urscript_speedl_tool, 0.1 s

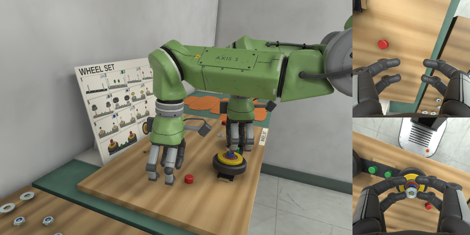R 184 291 601, 7 100 0, -7 0 -100, 15, tips 18 -16 130, 18 15 130, -18 18 131, -18 -18 131. L -8 307 480, 0 100 0, -24 0 -97, 42, tips 18 29 131, 18 -29 131, -18 -29 130, -18 29 130. Base. Camera 387, 1 33 94, 100 -4 0

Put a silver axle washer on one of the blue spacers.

speedl(in_tool([-0.003, -0.001, 0.044, 0.00, 0.00, 0.00]), a=5) # right
rq_move(225) # right
set_thumb([0.000, 0.000, 0.000]) # right
set_index([0.000, 0.000, 0.000]) # right
set_middle([0.000, -0.010, -0.010]) # right
set_ring([0.000, 0.000, 0.000]) # right
speedl(in_tool([0.000, 0.000, 0.000, 0.00, 0.00, 0.00]), a=5) # left
rq_move(171) # left
set_thumb([0.000, 0.000, 0.000]) # left
set_index([0.000, 0.000, 0.000]) # left
set_middle([0.000, 0.000, 0.000]) # left
set_ring([0.000, 0.000, 0.000]) # left
set_base([0.000, 0.000, 0.00])
